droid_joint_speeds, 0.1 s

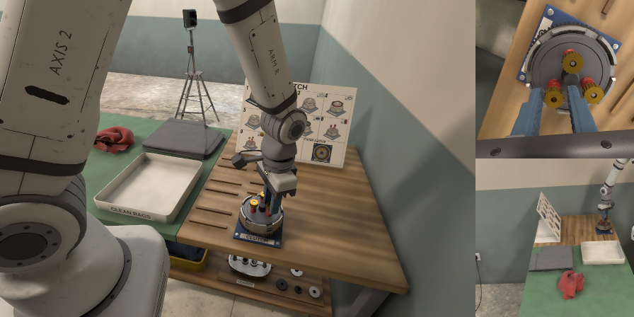R joints 64 24 129 0 27 -168, 236 -362 923, 0 -1 -100, 97 24 0, 27. Torso joints 535. Base. Camera -155 -242 1333, 82 -7 -57, -7 -100 3

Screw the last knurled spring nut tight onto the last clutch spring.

[-0.01, 0.00, 0.00, -0.01, 0.00, 0.01, 1.00, 0.000, 0.000, 0.000, 0.00]
